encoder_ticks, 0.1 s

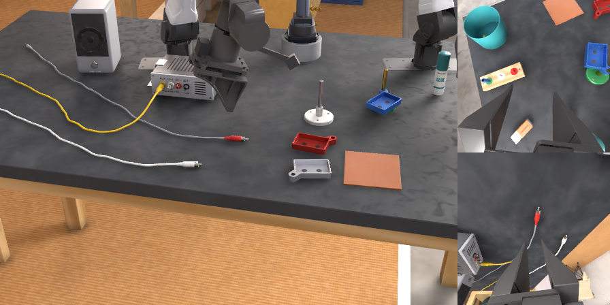R joints 23 24 84 75 108 99, 408 -164 79, 7 -30 -95, 97 25 0, 28. L joints -33 -25 142 43 62 107, 320 330 97, 51 -23 -83, -65 -73 -20, 75. Camera 1470 -117 650, -84 -4 -54, -4 100 -1
2310,2323,2998,2905,3276,3178,28,1671,1759,3669,2537,2752,3266,75

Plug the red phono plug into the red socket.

2314,2326,3014,2876,3257,3255,28,1671,1759,3669,2537,2752,3266,75
